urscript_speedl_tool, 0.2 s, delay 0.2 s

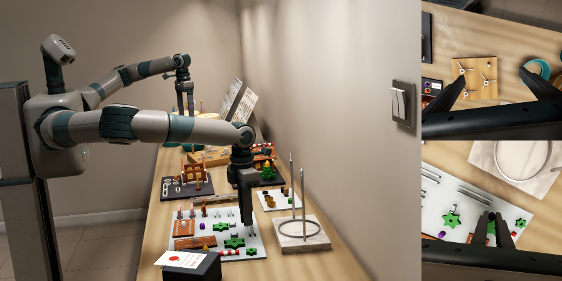R 59 574 1363, 0 100 0, 32 0 -95, 16. L -151 417 2322, 0 100 0, -40 0 92, 128. Base. Camera 643, -2 23 97, 100 8 0

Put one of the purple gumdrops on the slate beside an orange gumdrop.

speedl(in_tool([-0.075, -0.224, -0.041, 0.00, 0.00, 0.00]), a=5) # right
rq_move(226) # right
speedl(in_tool([0.000, 0.000, 0.000, 0.00, 0.00, 0.00]), a=5) # left
rq_move(0) # left
set_base([0.000, 0.000, 0.00])
